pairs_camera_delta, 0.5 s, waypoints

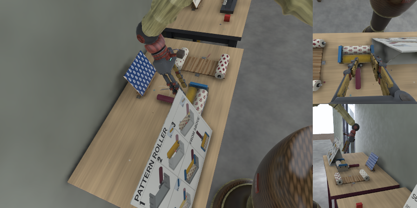R 107 -68 835, 49 66 57, -39 75 -53, 43. Base. Camera 839, -13 -57 -81

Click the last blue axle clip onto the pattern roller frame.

position x=+0 y=-50 z=-27 rotation rx=+0.0 ry=+0.2 rz=-0.1 grip=+29 | base forward=+0 left=+0 turn_left=+0.0
